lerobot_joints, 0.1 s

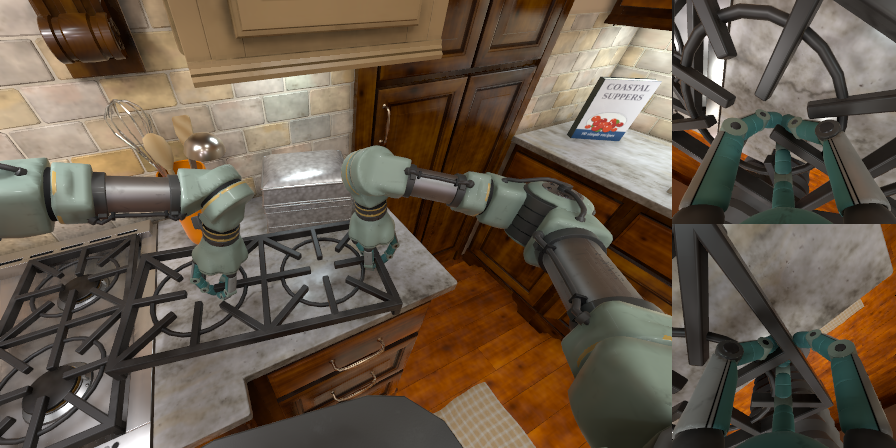R joints 78 37 -77 104 126 -131 -98, 497 -208 106, 0 -12 -99, -87 -49 6, 10, tips 0 -12 145, 17 10 146, -6 2 146. L joints 101 19 -113 96 -118 103 13, 504 123 105, -1 27 -96, 86 -48 -14, 0, tips 0 3 144, 8 -5 144, -5 -5 145. Torso joints 463. Base. Head -14 41. Camera 117 -25 590, 72 -18 -67, -25 -97 0
{"right_j1.pos": 78.0, "right_j2.pos": 37.3, "right_j3.pos": -77.4, "right_j4.pos": 104.2, "right_j5.pos": 125.9, "right_j6.pos": -130.6, "right_j7.pos": -97.7, "right_grip.pos": 7, "right_thumb_x.pos": 0.0, "right_thumb_y.pos": -12.2, "right_thumb_z.pos": 144.6, "right_index_x.pos": 16.6, "right_index_y.pos": 10.2, "right_index_z.pos": 145.9, "right_middle_x.pos": -6.2, "right_middle_y.pos": 2.0, "right_middle_z.pos": 145.5, "left_j1.pos": 100.7, "left_j2.pos": 18.6, "left_j3.pos": -112.5, "left_j4.pos": 95.9, "left_j5.pos": -117.6, "left_j6.pos": 102.7, "left_j7.pos": 12.6, "left_grip.pos": 0, "left_thumb_x.pos": 0.0, "left_thumb_y.pos": 3.4, "left_thumb_z.pos": 144.0, "left_index_x.pos": 8.4, "left_index_y.pos": -5.2, "left_index_z.pos": 144.0, "left_middle_x.pos": -5.3, "left_middle_y.pos": -4.8, "left_middle_z.pos": 145.3, "t1.pos": 462.6, "forward.pos": 0.0, "left.pos": 0.0, "turn_left.pos": 0.0, "pan.pos": -14.3, "tilt.pos": 41.3}

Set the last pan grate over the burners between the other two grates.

{"right_j1.pos": 79.3, "right_j2.pos": 37.0, "right_j3.pos": -78.2, "right_j4.pos": 106.0, "right_j5.pos": 126.9, "right_j6.pos": -130.5, "right_j7.pos": -95.6, "right_grip.pos": 12, "right_thumb_x.pos": 0.0, "right_thumb_y.pos": 7.6, "right_thumb_z.pos": 132.9, "right_index_x.pos": -13.4, "right_index_y.pos": -9.7, "right_index_z.pos": 122.9, "right_middle_x.pos": 24.7, "right_middle_y.pos": -8.1, "right_middle_z.pos": 121.5, "left_j1.pos": 102.2, "left_j2.pos": 19.9, "left_j3.pos": -111.8, "left_j4.pos": 98.2, "left_j5.pos": -117.4, "left_j6.pos": 103.1, "left_j7.pos": 13.2, "left_grip.pos": 15, "left_thumb_x.pos": 0.0, "left_thumb_y.pos": -16.1, "left_thumb_z.pos": 129.8, "left_index_x.pos": -14.2, "left_index_y.pos": 8.3, "left_index_z.pos": 124.9, "left_middle_x.pos": 21.6, "left_middle_y.pos": 12.5, "left_middle_z.pos": 121.6, "t1.pos": 463.1, "forward.pos": -17.5, "left.pos": 24.1, "turn_left.pos": -0.8, "pan.pos": -14.3, "tilt.pos": 41.3}
